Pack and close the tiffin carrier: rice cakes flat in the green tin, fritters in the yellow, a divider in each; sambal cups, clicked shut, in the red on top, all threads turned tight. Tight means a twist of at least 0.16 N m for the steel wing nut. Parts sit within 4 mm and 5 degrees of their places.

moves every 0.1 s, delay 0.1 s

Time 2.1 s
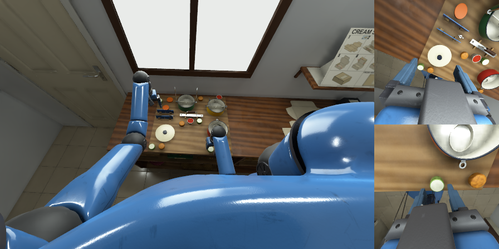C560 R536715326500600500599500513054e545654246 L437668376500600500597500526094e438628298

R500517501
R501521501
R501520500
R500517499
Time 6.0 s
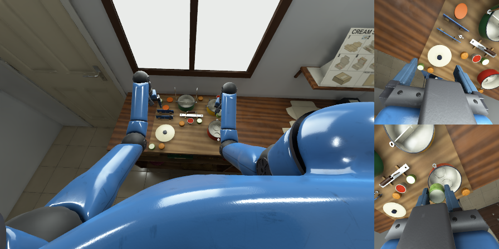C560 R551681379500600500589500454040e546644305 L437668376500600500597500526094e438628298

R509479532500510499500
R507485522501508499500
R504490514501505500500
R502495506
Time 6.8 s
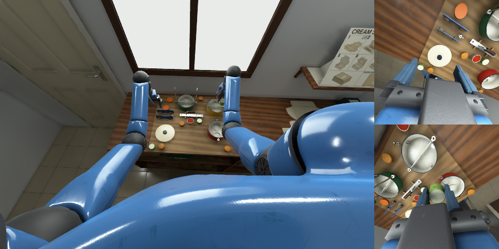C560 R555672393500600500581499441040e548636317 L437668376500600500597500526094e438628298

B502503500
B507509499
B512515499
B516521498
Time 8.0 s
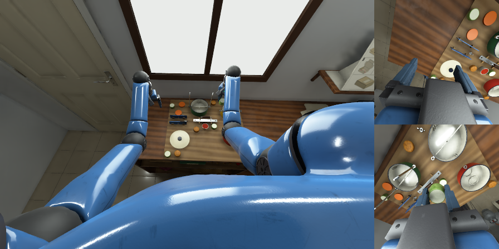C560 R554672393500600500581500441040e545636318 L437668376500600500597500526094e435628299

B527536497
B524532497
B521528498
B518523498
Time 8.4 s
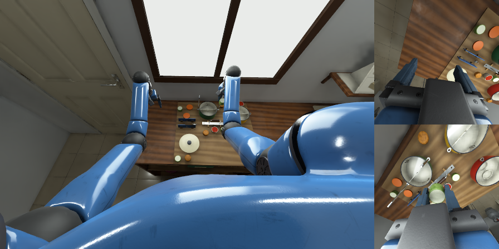C560 R555672393501600500581499441040e547636317 L437668376500600500597500526094e437628299

B514517498
B509511499
B504506500
hold
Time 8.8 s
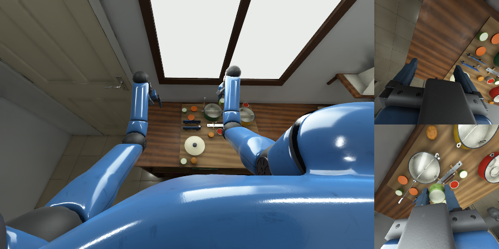C560 R555672393501600500581499441040e548636316 L437668376500600500597500526094e439628298

hold
hold
hold
hold
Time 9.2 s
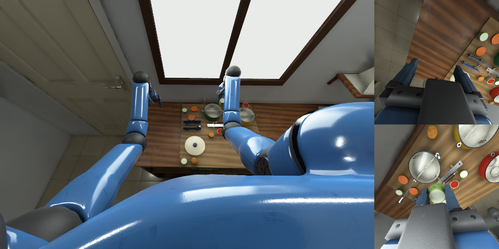C560 R554672393500600500581500441040e547636317 L437668376500600500597500526094e437628299

hold
R500502500 L500502500
R501507499e500508500 L501507499e500508500
R501513499e500515500 L501513499e500516500
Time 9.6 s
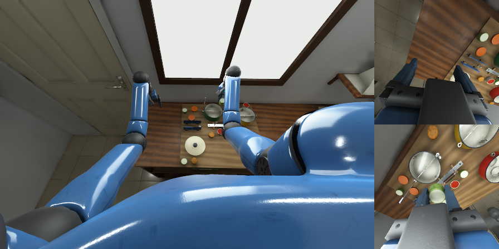C560 R555673393501600500581499441040e548636316 L437669376500600500597500526094e438628298

R500519499e500520500 L500519499e500520500
R499524501e500521499 L499524501e500521499
R499526500e500522499 L499527501e500522499
R500522500e500521500 L500523500e500521500
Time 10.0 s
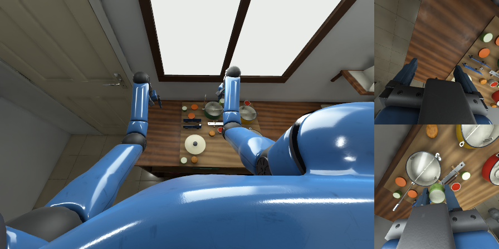C560 R554674393500600500581500441040e547638316 L437670376500600500597500526094e438630298

R500519500e500520500 L500519499e500521500
R500519499e500520500 L500518499e500521500
R500519499e500520500 L500519499e500520500
R500519500e500520500 L500519500e500520500
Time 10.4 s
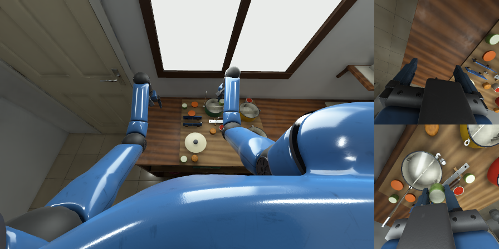C560 R554674393500600500581499441040e548638316 L437670376500600500597500526094e438630298

R500519500e500520500 L500520500e500520500
R500519500e500520500 L500520500e500520500
R500519500e500520500 L500520499e500520500
R500519499e500520500 L500519499e500520500
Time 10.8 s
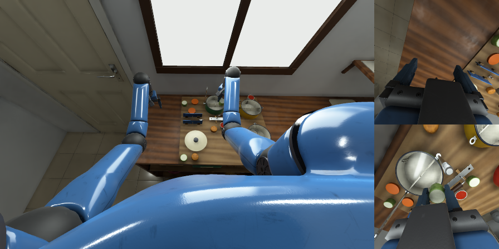C560 R555674393500600500581499441040e548638316 L437670376500600500597500526094e438630298

R500517499e500520500 L500516500e500519501
R500511500e500517502 L500511500e500517501
R500504500
hold
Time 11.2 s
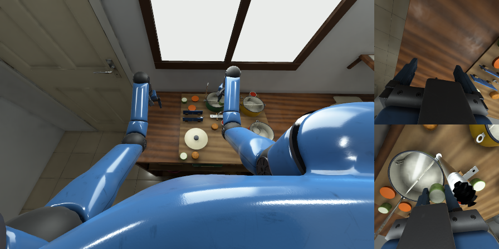C560 R554672393500600500581499441040e548636317 L437668376500600500597500526094e438628298

hold
hold
hold
R500494501503500500500
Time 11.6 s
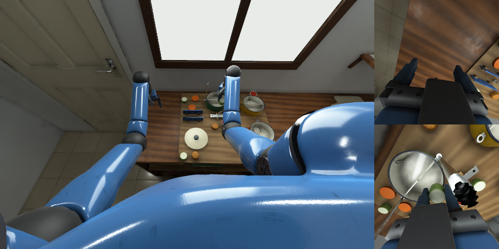C560 R554672393500600500581500441040e548636317 L437668376500600500597500526094e438628298

R500487502507500499500
R499481505509500499500
R498479508510500499500
R496485512507500500500
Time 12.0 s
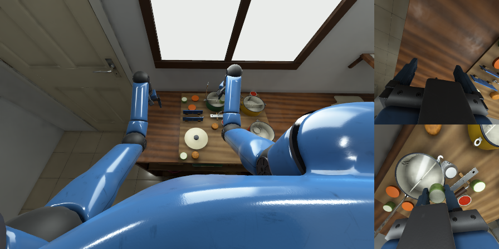C560 R554667394501600509581504441040e547638315 L437668376500600500597500526094e438628298

R494495517501500500500
R492506523495500501500
R493515527491501501500
R500517527491501501500
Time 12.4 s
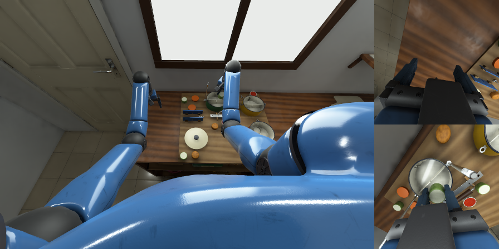C560 R551666403501600509581505441040e546630324 L437668376500600500597500526094e438628298

R507515524493500501500
R511511517496500501500
R511506510
R507502505
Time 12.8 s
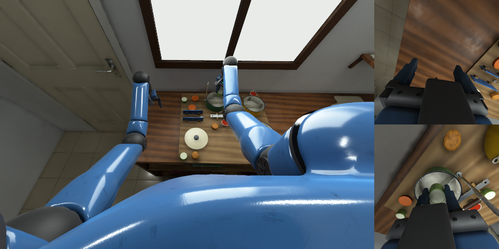C560 R554672412500600499580500441040e548621332 L437668376500600500597500526094e438628298

hold
hold
L500500500
R500501500
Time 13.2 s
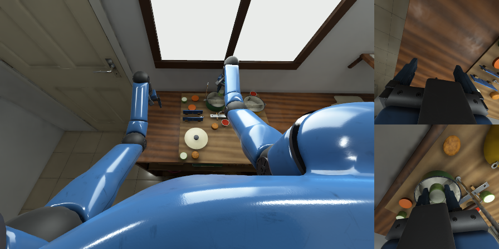C560 R555672413500600500580500440040e549619334 L437668376500600500597500526094e438628298

R500507500
R499514501
R499519501
R500521500
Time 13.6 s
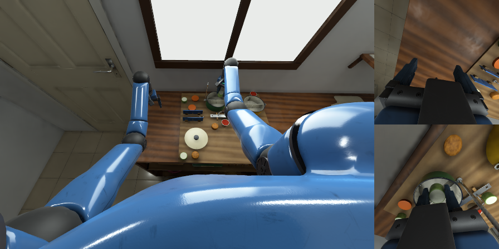C560 R555676414500600500580500440040e549619334 L437668376500600500597500526094e438628298

R500522499
R500520499501500499500
R501515499
R501511499500500500504
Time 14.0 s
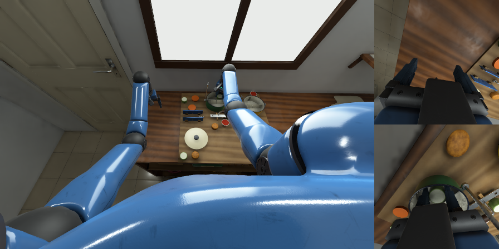C560 R555686413500600500580500440040e549619334 L437668376500600500597500526094e438628298

R501505499
hold
hold
hold
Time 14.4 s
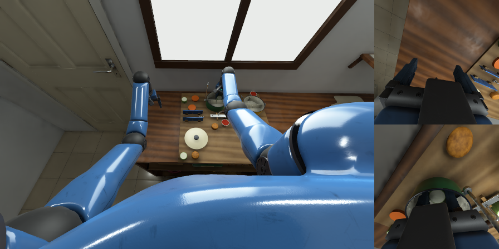C560 R555688413500600500580500440043e549619334 L437668376500600500597500526094e438628298

hold
hold
hold
R500492500
R500484500
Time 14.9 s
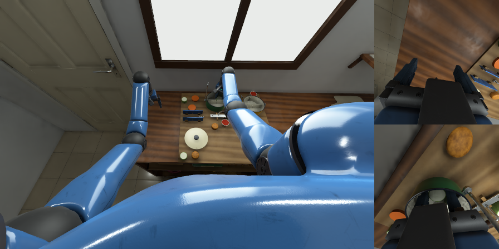C560 R555687413500600500580500440044e549619334 L437668376500600500597500526094e438628298

R500478500
R500476499
R500477499
R499480500500499500500
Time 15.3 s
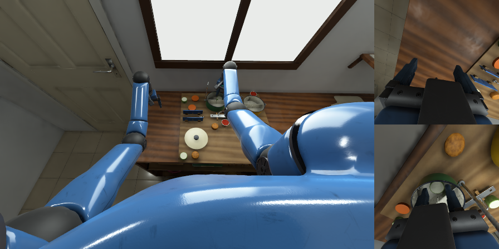C560 R555677413500600500580500440044e549620333 L437668376500600500597500526094e438628298

R495485501500496500500
R489490502501492500500
R480491505502487500500
R472492506502482499500
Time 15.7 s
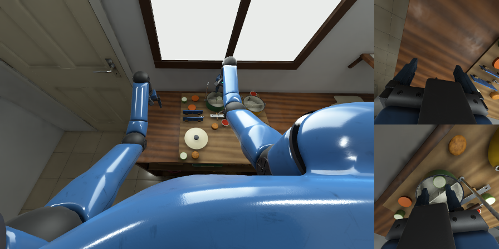C560 R552672414500600502585501448044e548620333 L437668376500600500597500526094e438628298

R463491508503477499500
R456491510504472500510
R451491511505468500500
R447492510505467499500
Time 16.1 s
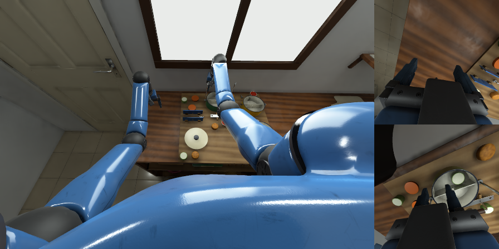C560 R535669418499600507599502484044e540619334 L437668376500600500597500526094e438628298

R445493507504470499500
R445494502504474500500
R446496494503481500500
R448500488502489500500
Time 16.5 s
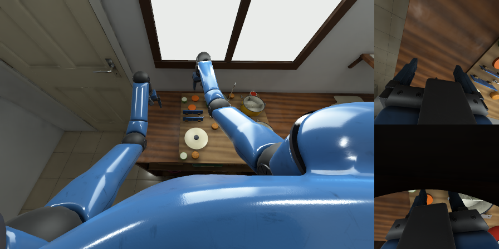C560 R508666419496599513596500529054e527616334 L437668376500600500597500526094e438628298

R453507483501495500500
R460514482
R472522486
R483526492
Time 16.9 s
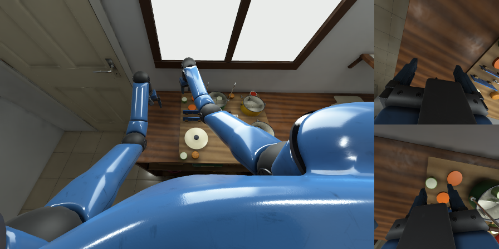C560 R490672413496599513594499533054e519620330 L437668376500600500597500526094e438628298

R493524496
R498517499
R500508500
hold
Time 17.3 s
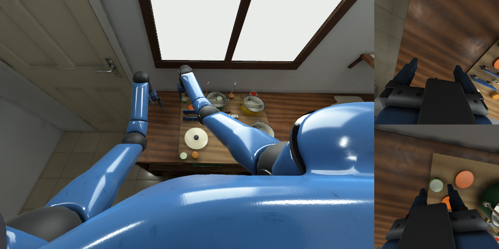C560 R488680412496599513594500533054e518620329 L437668376500600500597500526094e438628298

hold
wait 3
R501500499
hold
hold
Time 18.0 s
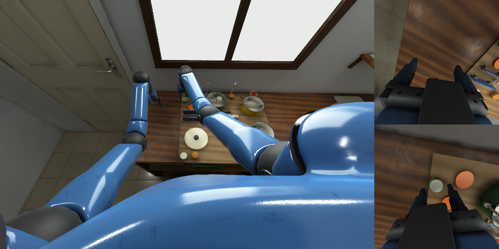C560 R488680411496599513594500533054e518621328 L437668376500600500597500526094e438628298

hold
R499506500
R499514500
R499519500
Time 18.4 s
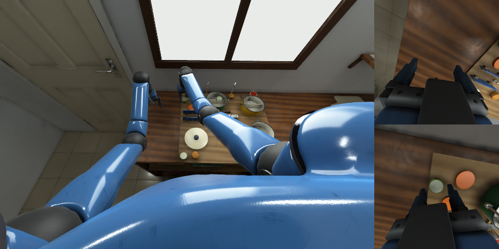C560 R488683411496599513594500533054e518620329 L437668376500600500597500526094e438628298

R499521501
R499519501
R499514500
R500507500
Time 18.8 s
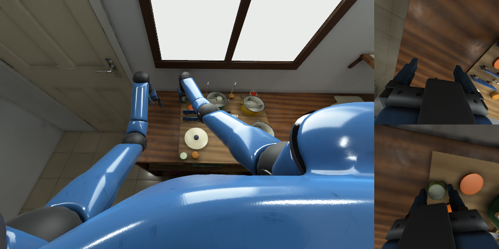C560 R488690412496599513594500533054e518618330 L437668376500600500597500526094e438628298

R500502500
hold
R500500500500500500485
hold
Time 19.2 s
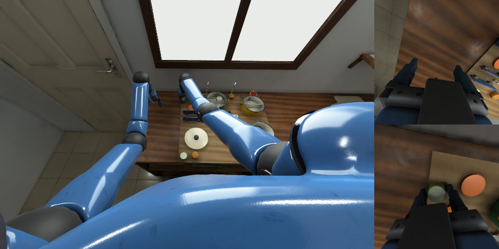C560 R488692412496599513594500533054e517617331 L437668376500600500597500526094e438628298

hold
hold
hold
hold
